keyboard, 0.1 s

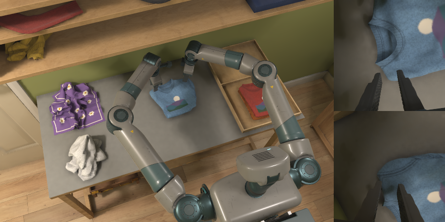R 95 1317 957, -10 99 12, -19 10 -98, 32. L -79 1317 895, -1 99 14, 42 13 -90, 32. Base. Camera 2191, -1 87 49, 100 1 0

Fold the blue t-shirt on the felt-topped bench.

R> a4 f1 w3 q4 l1 L> d1 f1 w5
